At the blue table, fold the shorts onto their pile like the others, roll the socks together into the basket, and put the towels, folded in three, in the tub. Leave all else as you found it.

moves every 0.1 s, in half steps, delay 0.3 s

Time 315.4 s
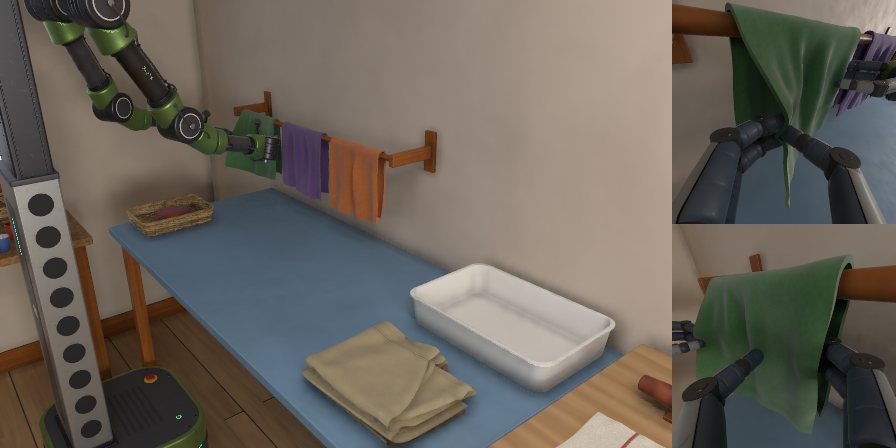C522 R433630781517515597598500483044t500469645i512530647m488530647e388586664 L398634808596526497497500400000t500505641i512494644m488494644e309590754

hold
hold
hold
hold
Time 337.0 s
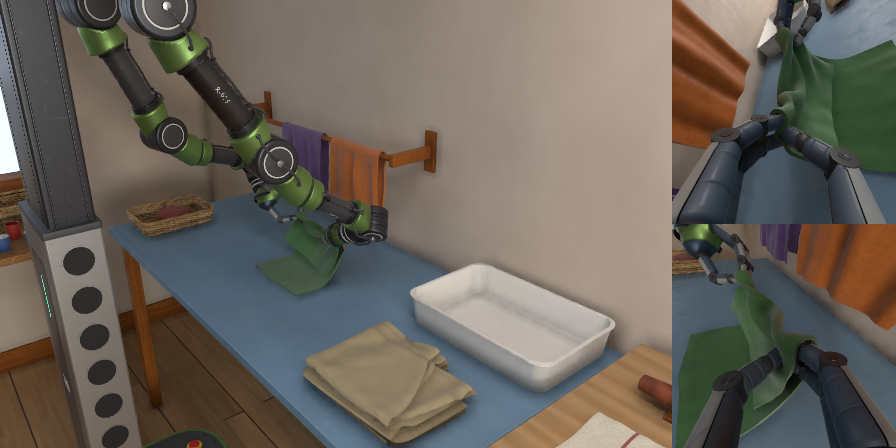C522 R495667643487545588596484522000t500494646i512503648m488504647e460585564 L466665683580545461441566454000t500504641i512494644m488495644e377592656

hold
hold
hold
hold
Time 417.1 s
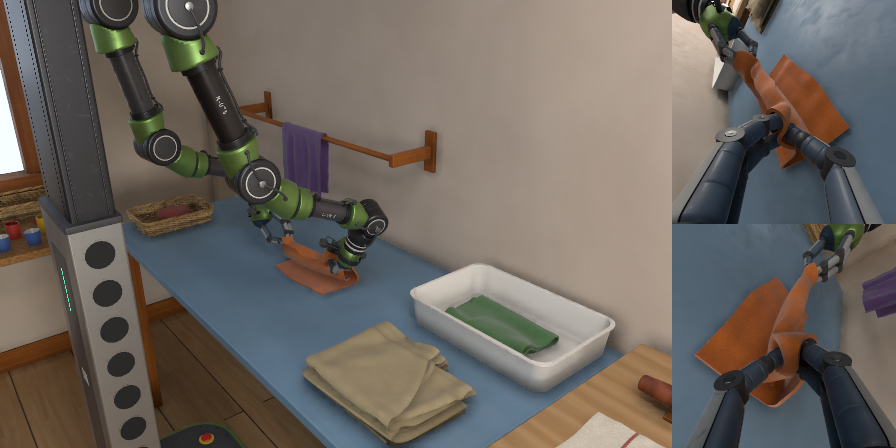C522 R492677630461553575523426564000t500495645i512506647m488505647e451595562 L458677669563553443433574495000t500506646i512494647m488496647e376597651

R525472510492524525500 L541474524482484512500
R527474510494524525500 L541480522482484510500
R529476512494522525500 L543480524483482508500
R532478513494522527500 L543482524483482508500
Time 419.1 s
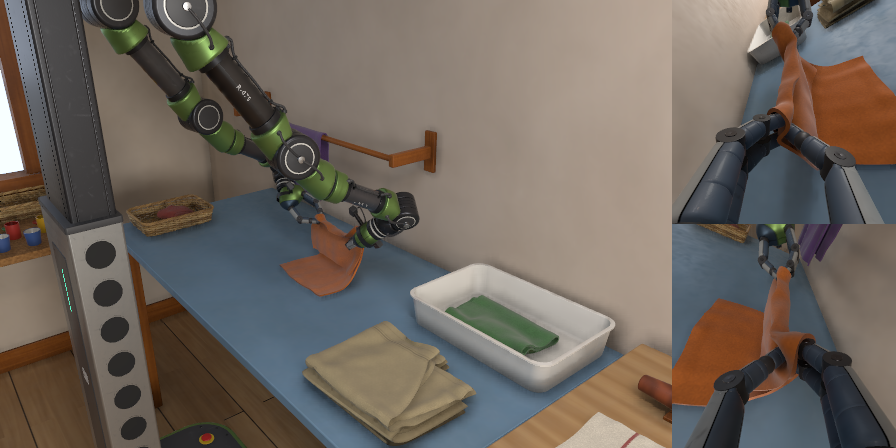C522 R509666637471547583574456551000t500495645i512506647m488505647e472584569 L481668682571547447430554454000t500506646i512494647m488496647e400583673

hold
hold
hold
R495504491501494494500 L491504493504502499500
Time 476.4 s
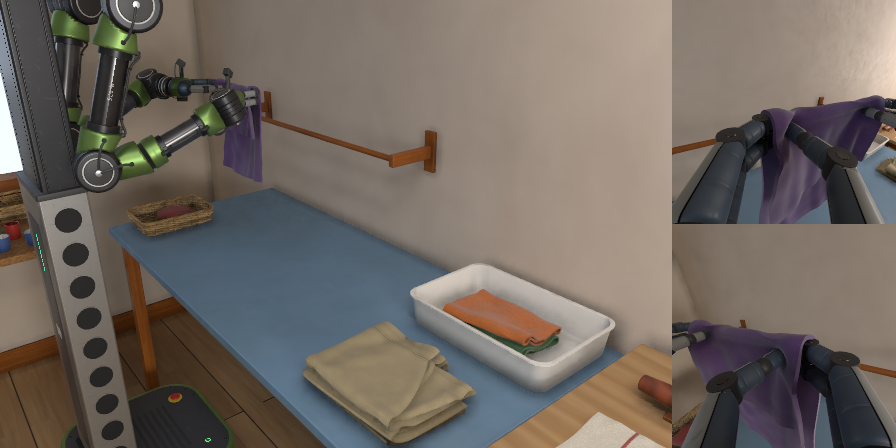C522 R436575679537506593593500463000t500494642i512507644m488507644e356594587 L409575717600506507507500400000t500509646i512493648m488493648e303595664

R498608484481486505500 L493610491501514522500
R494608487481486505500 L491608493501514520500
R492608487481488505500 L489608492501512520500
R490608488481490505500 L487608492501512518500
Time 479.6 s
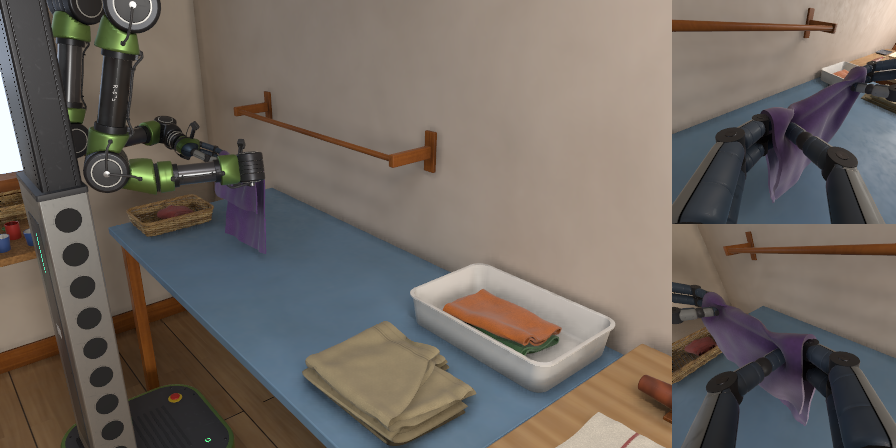C522 R433628674517536592598500482000t500494642i512507644m488507644e361596591 L406629712593536488487500401000t500509646i512493647m488493648e306596668

R537552524495478491500 L532552527512522502500
R546550531494476489500 L543550535514524502500
R550546533494476487500 L547546539514526502500
R550544532494474485500 L547544539516526500500
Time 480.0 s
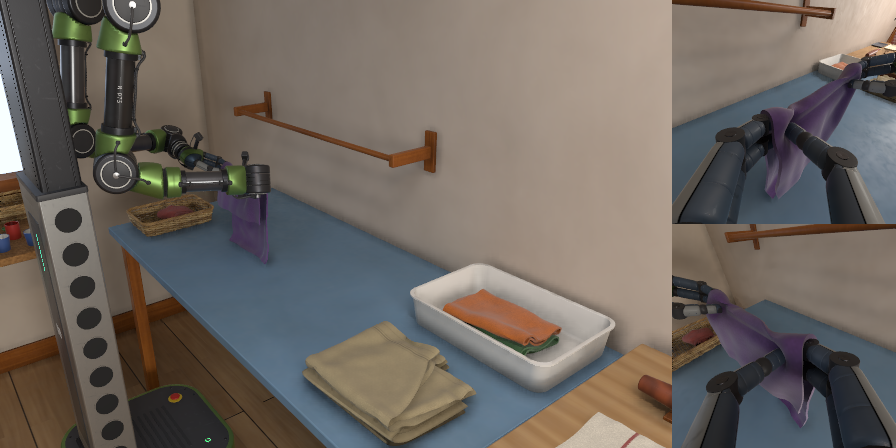C522 R436638675511537592599497489000t500494642i512507644m488507644e370598594 L408639714591537482480502402000t500509646i512493647m488493648e311598676

R550542532496474483500 L545542537516526498500
R548540531496474483500 L543542537518526499500
R548540531496474483500 L545540537518526499500
R550538530495474481500 L545540537518526499500
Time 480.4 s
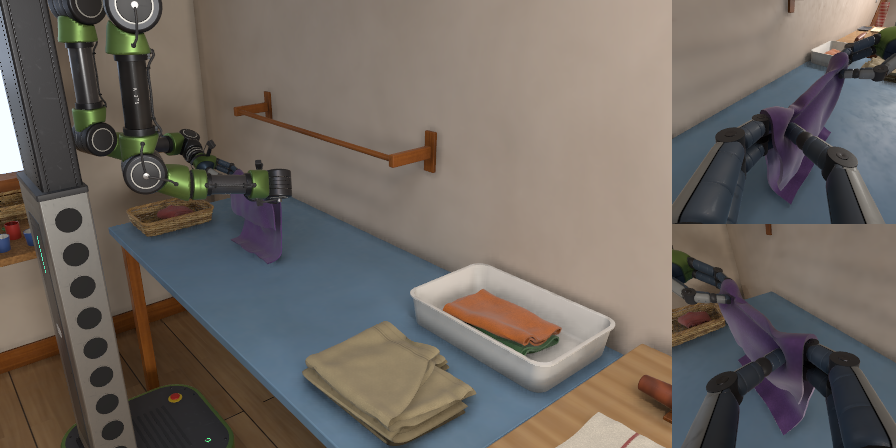C522 R444647681501540592599489504000t500494642i512507644m488507644e386600600 L416647720588539472466510407000t500509646i512493647m488493647e321600689

R550540532497472479500 L545540537521528497500
R550540532498470475500 L545540537523530495500
R550540532498466473500 L545540537527532494500
R548538529498466471500 L545538535527534494500
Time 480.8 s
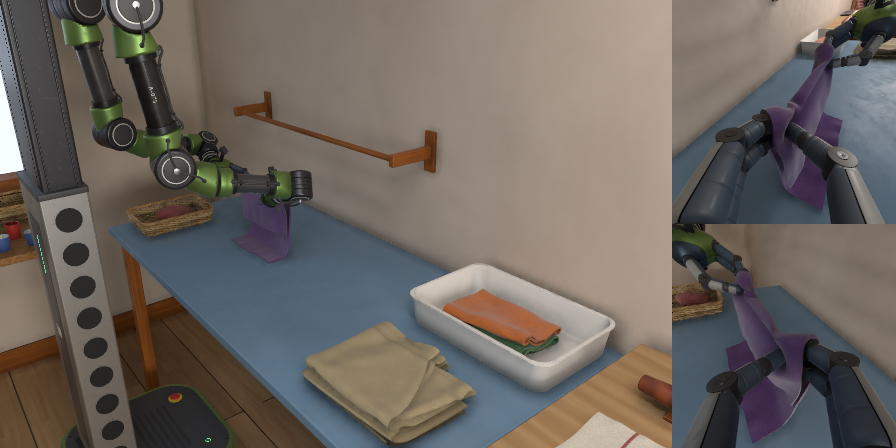C522 R452654687491541591596479519000t500494642i512507644m488506644e402598607 L424654726584541463453520414000t500509646i512494647m488493647e333598702

R547536527498468473500 L542536532527534494500
R541532524499470476500 L538532532525530494500
R534526519499476480500 L529526524521524495500
R522518513498480486500 L522518517515518496500
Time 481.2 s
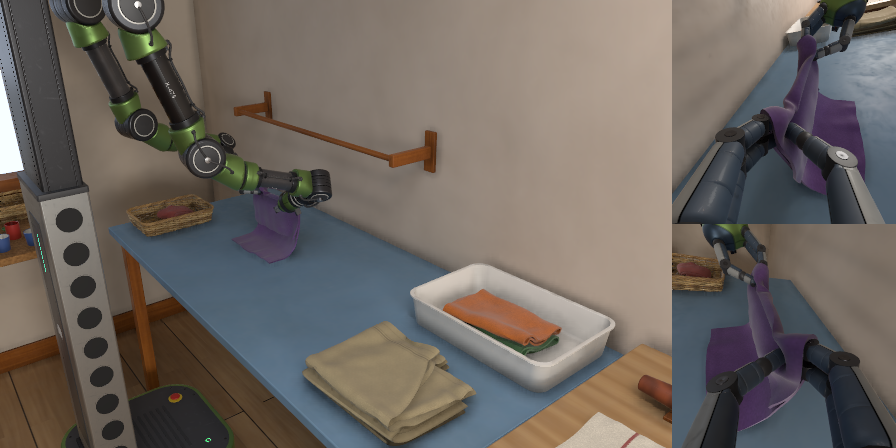C522 R460661693480544588586465537000t500494642i512507644m488506644e418593616 L432661732578543454439534428000t500509646i512494647m488494647e347593715

R513510506 L511510510510512499500
R504502501499494496500
hold
R499496496
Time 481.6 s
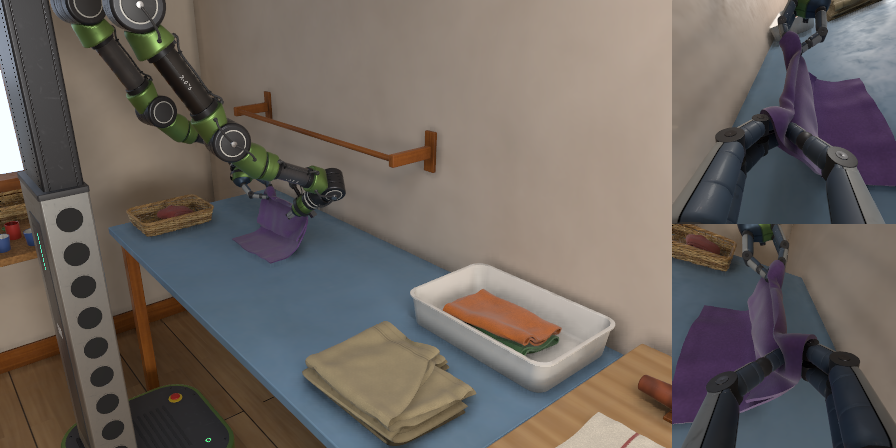C522 R466666696473546584576457548000t500494642i512507644m488506644e430586623 L437666736573546449432544442000t500509646i512494647m488494647e357586724

hold
hold
hold
hold
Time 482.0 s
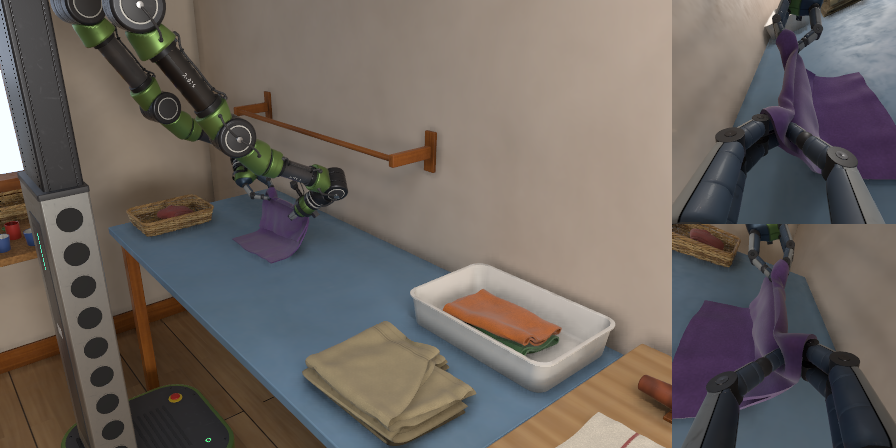C522 R466666697472547584575456549000t500494642i512507644m488506644e430586624 L438666736572547448430544443000t500509646i512494647m488494647e357585724

hold
hold
R495504491501494494500 L491504495505506497500
R490510486502488486500 L485510490511512494500
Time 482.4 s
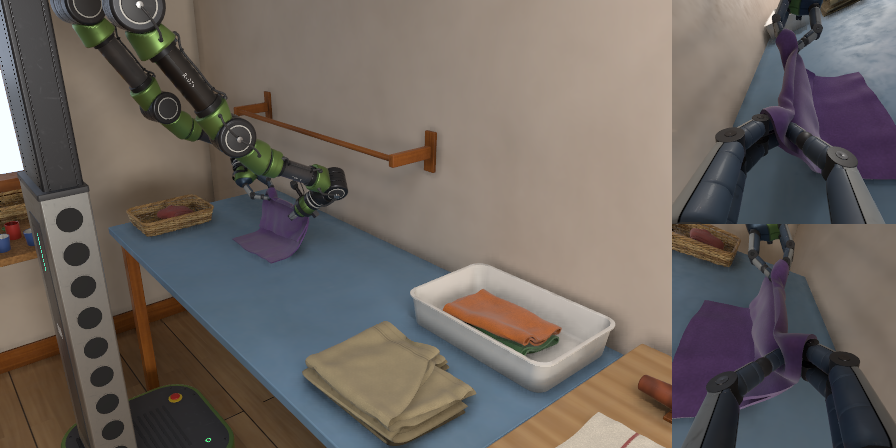C522 R466666697472547584575456549000t500494642i512507644m488506644e430586624 L438666736572547448430544443000t500509646i512494647m488494647e357585724

R483518481503480478500 L478520483518520490500
R475522476506476475500 L473522478524526487500
R470522471506474473500 L468522473524528485500
R466520469508474471500 L462518470525526483500
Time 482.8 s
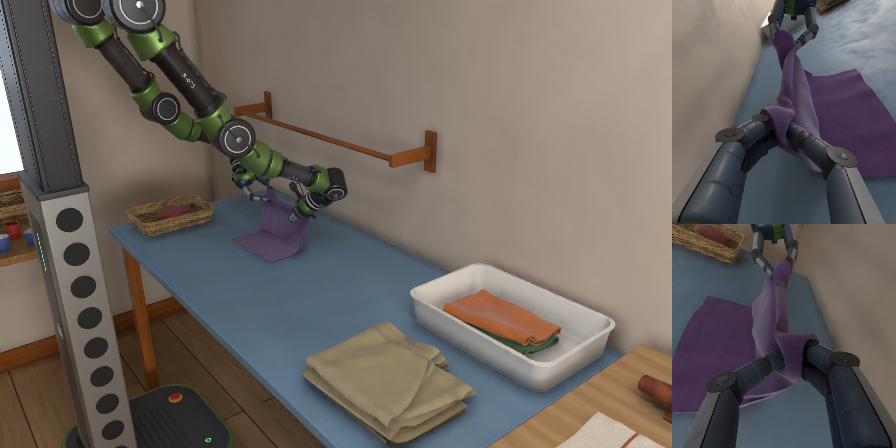C522 R465668695471548583569451553000t500494642i512507644m488506644e429587623 L436668735570547447429549450000t500509646i512493647m488494647e356586723

R464518467508474471500t500519489 L460516470525524483500
R462518466508474471500 L460518470525524483500
R464518469508474471500 L460520472525526483500
R464522470510472471500m500483492 L462522472525528481500
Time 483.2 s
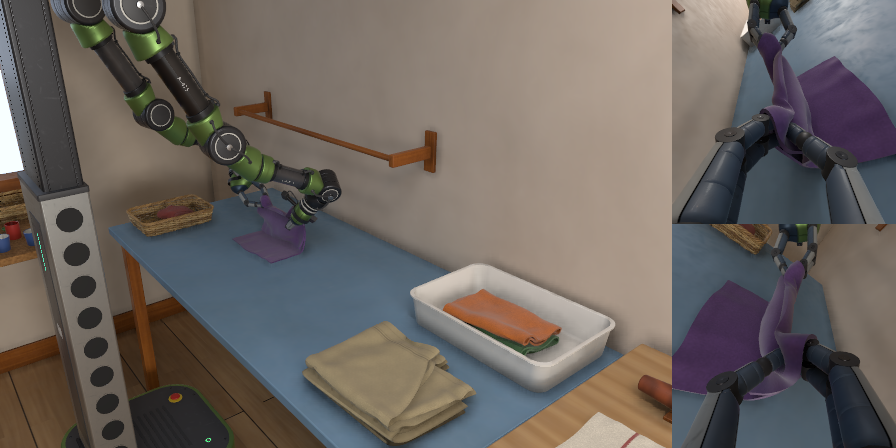C522 R460672691466549580551438559000t500494641i512507644m488506644e421591619 L431672730566549443428562469000t500508646i512493647m488494647e351591716

R466524473510472471500 L463524474525528481500
R468526473512472471500 L463526474525528479500
R470528473510472471500 L465528475525528479500
R471530474512474471500 L467532477525528479500
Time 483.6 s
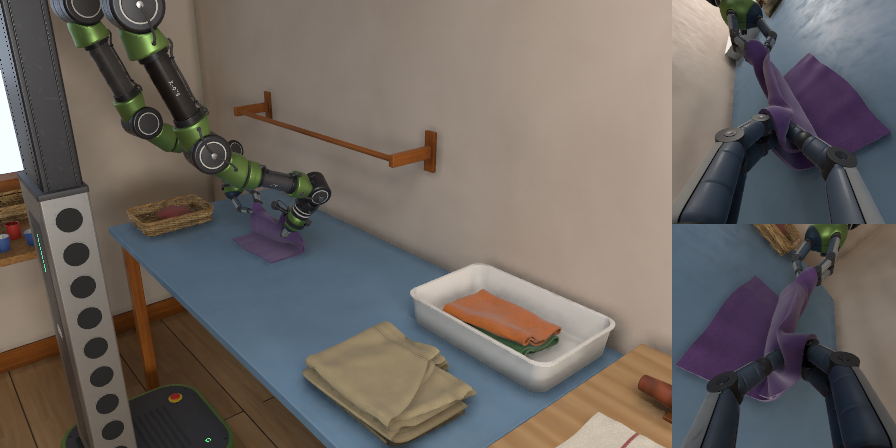C522 R454676686462551578530427562000t500494642i512507644m488506644e413595615 L425676725563550440432573490000t500508646i512493647m488494647e344595709

R475530478510476473500 L473532480523526481500
R479532481510478475500 L476532482521522483500
R484526486507482479500 L480526487516518486500
R490522488506486485500 L485520492514512490500m500524487
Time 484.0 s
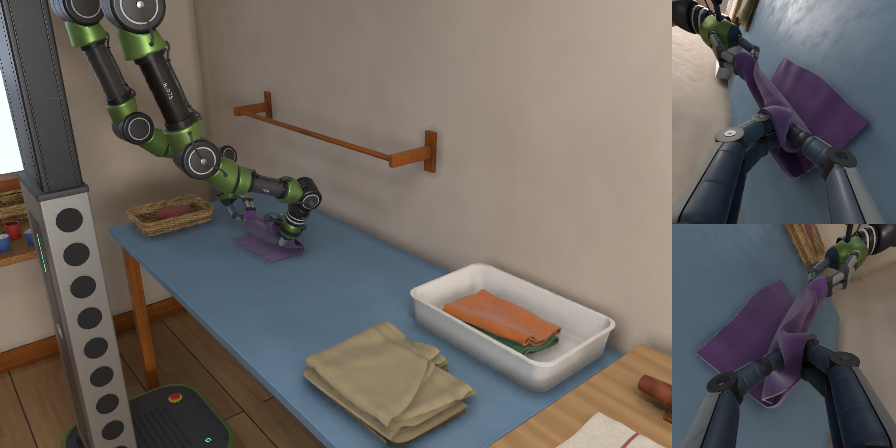C522 R449681682459552575508420559000t500495642i512507644m488506644e407597612 L420681721559551438441580511000t500508646i512493647m488494647e339597704

R493512493503492490500 L491512495509508495500
Rt500520489
hold
Ri500484492m500483491
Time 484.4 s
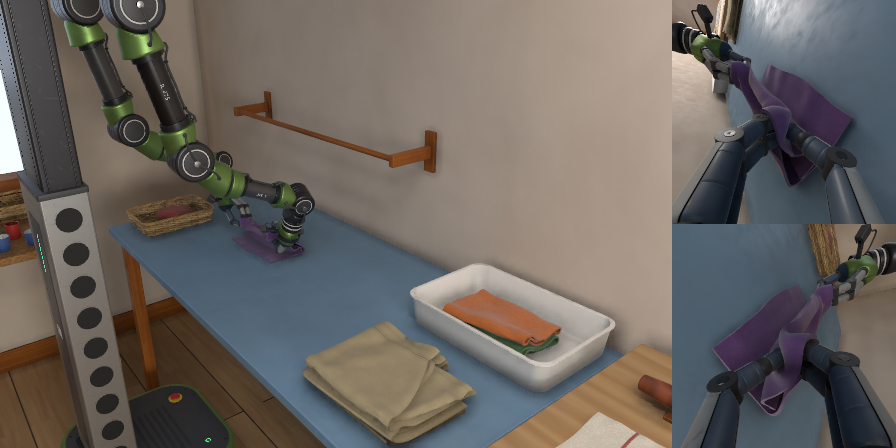C522 R447685680457553573494417556000t500495642i512507644m488506644e405597611 L417685719557553437448583522000t500508646i512493647m488494647e337598702

Rt500520488m500482491
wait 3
R497508493503496496500 L494508497503504496500
R493518491505492493500 L491518493505508493500
R492526489506490489500 L489526490507510491500
R492526489506490489500 L489528490509512491500
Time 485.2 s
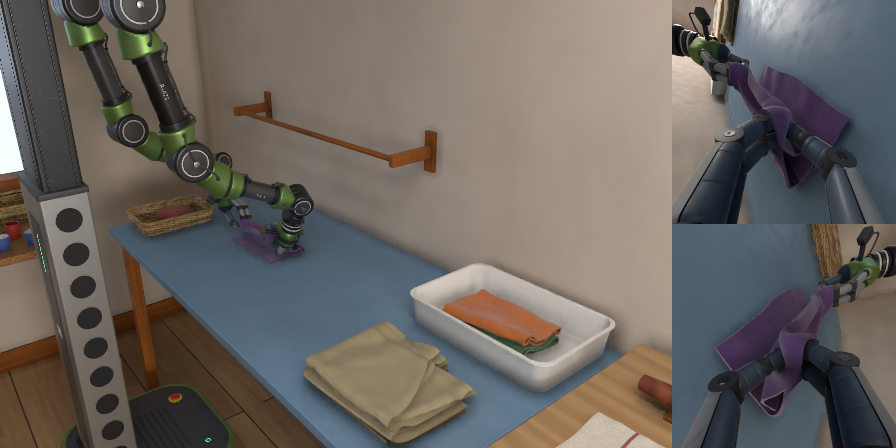C522 R447685680458553573493418556000t500495642i512508644m488506645e404598611 L417685719557553437449583523000t500508646i512493647m488494647e337598702

R494528489506490489500 L491528493509510491500
R494526489506490489500 L493528495509510491500
R495518493 L494518497507506493500
hold
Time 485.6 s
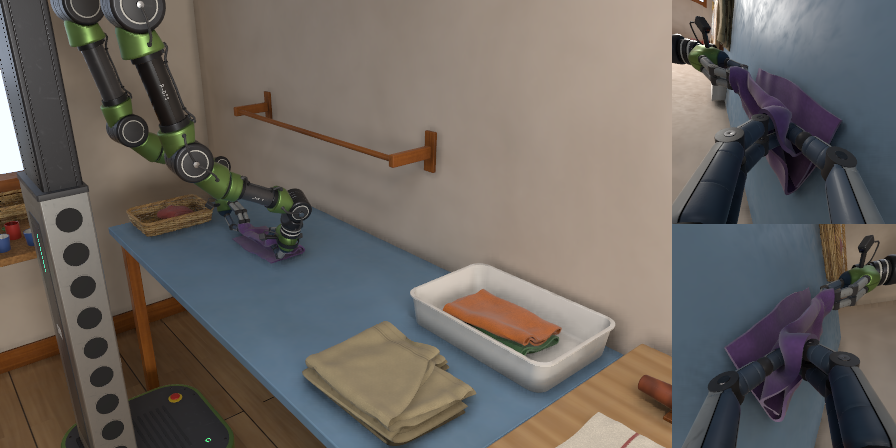C522 R445689679457553573485416553000t500495642i512508644m488506645e405598611 L416690717556553436455584530000t500508646i512493647m488494647e337598702

R498502498 L496502499
hold
hold
hold
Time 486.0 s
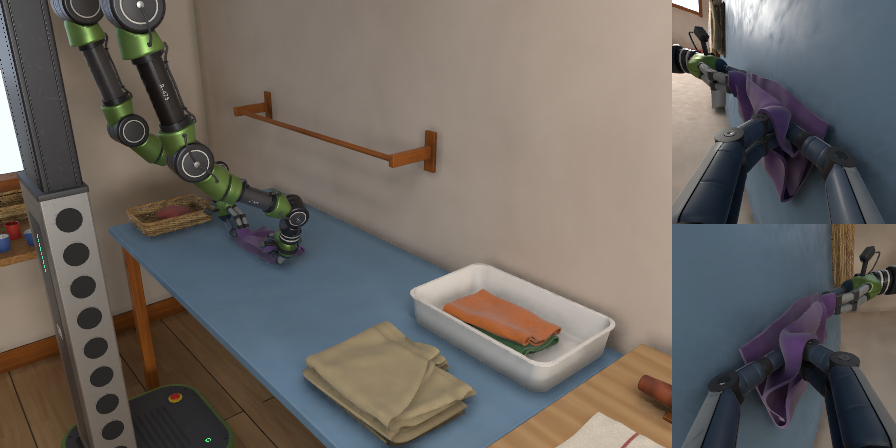C522 R445692678456553572480416550000t500495642i512508644m488506645e405598611 L415693717556553436459585534000t500508646i512493647m488494647e337598702

R500496498t500519488i500484492 L498496502t500470481m500523487
R500494498t500513493i500489495m500488494 L498494502t500478487i500518491m500516491
R498490498t500500499i500499500m500499499 L498492500t500494495i500504496m500502496
R498490498t500490503i500507502m500508502 L498490500t500501499i500499499m500497499
R498490498t500486504i500510502m500511502 L498490500t500511500i500490499m500489500
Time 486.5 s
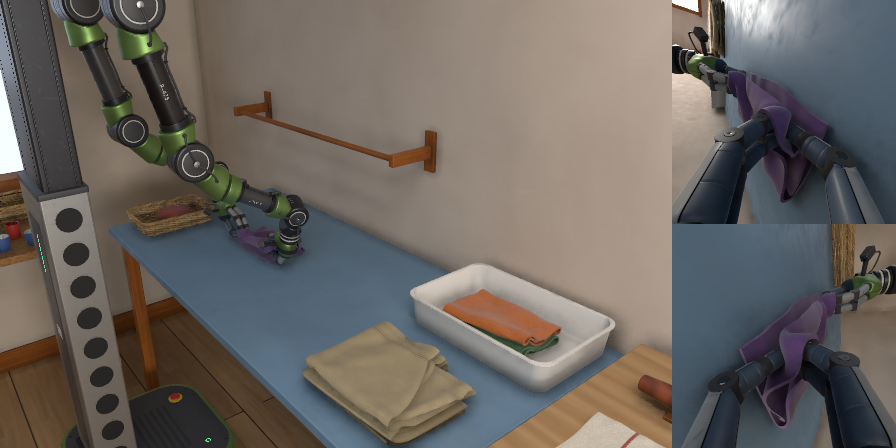C522 R445692678456554572480416550000t500495642i512508644m488506645e405598611 L415692717556553436459585534000t500508646i512493647m488494647e337598702

R500490498t500487504m500510502 L498490500t500507501i500494500m500494501
R500490498502500500500t500490502i500508501m500509501 L498492500t500514500i500487500m500487500
R500490500t500496500m500505500 L498492500t500507500i500493500m500493500
Ri500502500 L498494500
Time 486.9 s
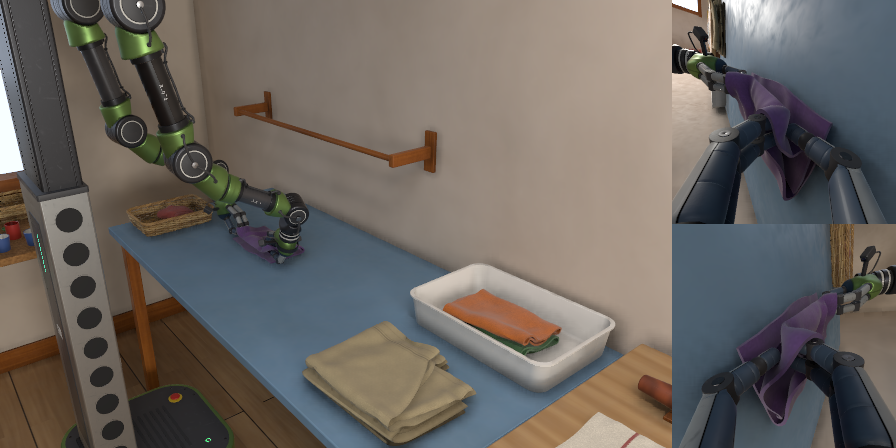C522 R445691678456554572480416550016t500483646i512516646m488515647e404598610 L415691717556553436459584534011t500515645i512487646m488487647e336598701

R498496498 Lm500499500
R501498494 L495496503
R506498487 L491498509
R511496481 L485498518
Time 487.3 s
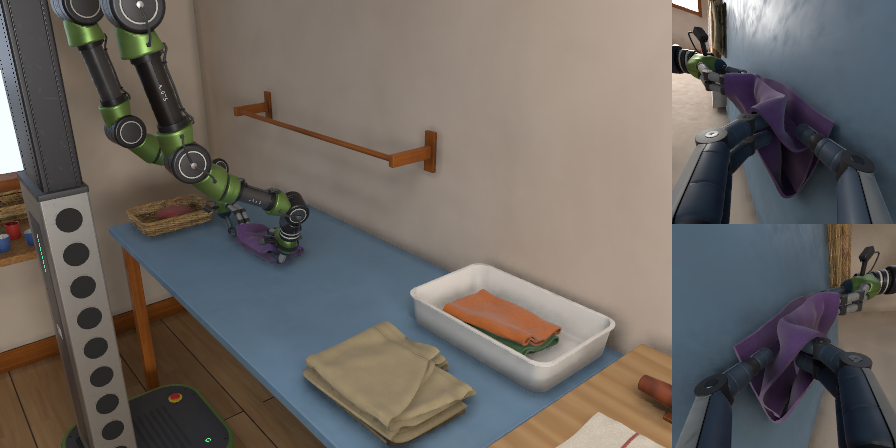C522 R445690678456553573480416550024t500479646i512520647m488520647e403598610 L415690717556553436459584534024t500521645i512480646m488480646e335598701

R516496474 L480498523
R521496469 L478496529
R526496463 L473496534
R528494460 L470494538
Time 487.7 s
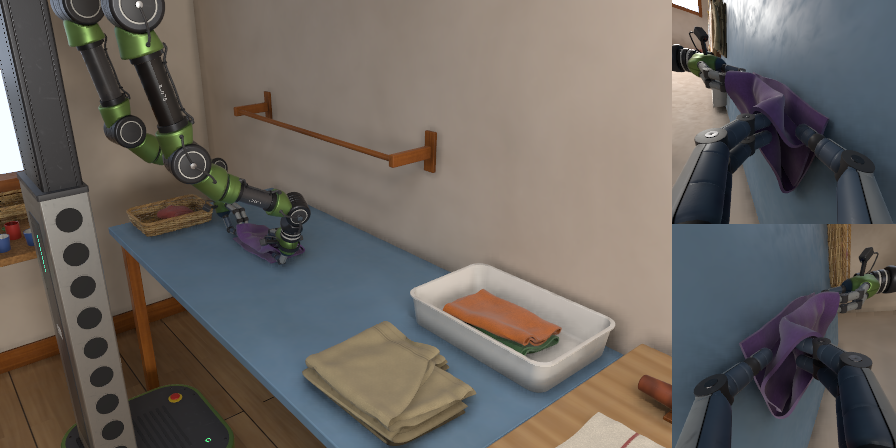C522 R447689675456553573480415550024t500479646i512520647m488520647e404598609 L413690720556553436459585534024t500521645i512480646m488480646e335598701

R528494460 L470494538
R518496470 L478496527
R508498485 L488498514
L495498503
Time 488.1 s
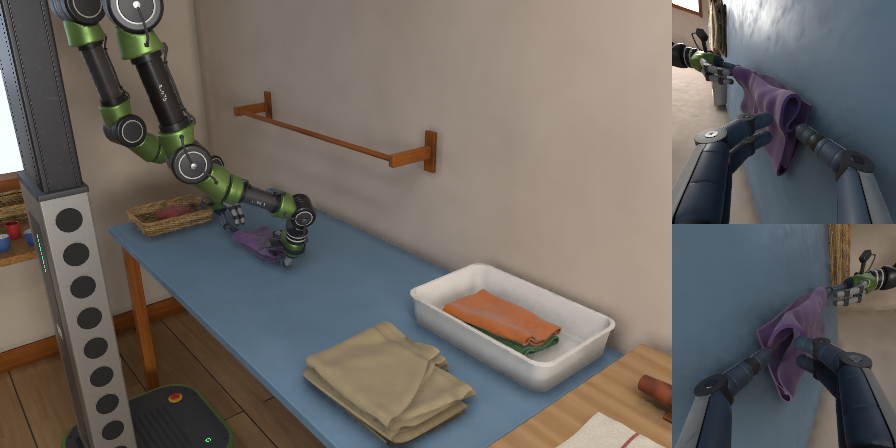C522 R452689669456553573480415549024t500479646i512520647m488520647e405598608 L408689726556553436459585534024t500521645i512480646m488480646e334598703

L498498500
hold
hold
hold
R496488497496508501500t500492500i500508500m500508500 L496488499499492504500t500509500i500491500m500491500
